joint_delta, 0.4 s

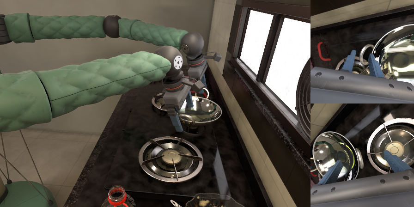R joints 90 23 -90 78 -100 70 -107, 982 1 133, 32 18 -93, -25 -93 -27, 109. L joints 91 31 -91 70 70 -82 23, 1047 249 135, 32 19 -93, -25 -93 -27, 34. Torso joints 659. Camera 977 -611 499, -14 87 -47, 98 17 3

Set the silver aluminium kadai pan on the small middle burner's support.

R538544508590519537543500 L535533511593516446545540 T501
